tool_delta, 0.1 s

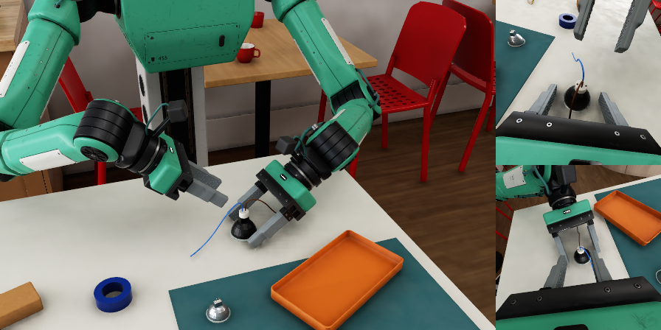R -54 469 698, 75 64 19, 25 0 -97, 42. L -6 550 708, -74 57 -36, -44 0 90, 75. Camera 1415, 0 52 86, 100 0 0

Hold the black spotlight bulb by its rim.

R500500500 L498500502500500500501
